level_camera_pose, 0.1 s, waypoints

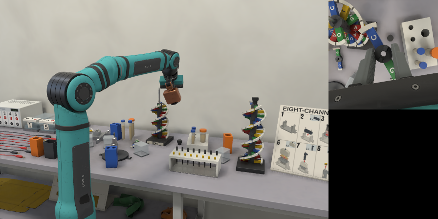R 45 313 1469, 12 88 46, 99 -5 -15, 27. Base. Camera 590, 0 25 97, 100 1 0
R511578617512588546599495485027 B500500500

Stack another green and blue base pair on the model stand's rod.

R509568625512588546599495485017
